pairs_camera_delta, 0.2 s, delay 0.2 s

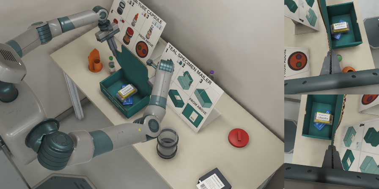R 66 -29 2094, -16 36 92, 77 -54 35, 2. L -148 -229 2249, 29 77 58, -76 55 -35, 2. Base. Camera 2697, -1 -55 -83

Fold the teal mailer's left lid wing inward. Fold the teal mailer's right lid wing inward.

R: position x=+3 y=+2 z=-2 rotation rx=-0.1 ry=+0.1 rz=+0.0 grip=-2 | L: position x=+4 y=+1 z=-2 rotation rx=-0.1 ry=+0.2 rz=+0.4 grip=-2 | base forward=+0 left=+0 turn_left=+0.0
